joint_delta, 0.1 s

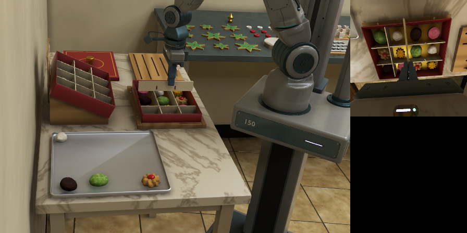R joints 50 24 -33 130 24 32 -49, 138 -364 85, 0 1 -100, -78 -63 0, 2. Torso joints 565. Base. Camera 1488 283 755, -80 -37 -47, -46 88 10

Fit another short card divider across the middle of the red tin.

R509499508506511488489498 B500500500
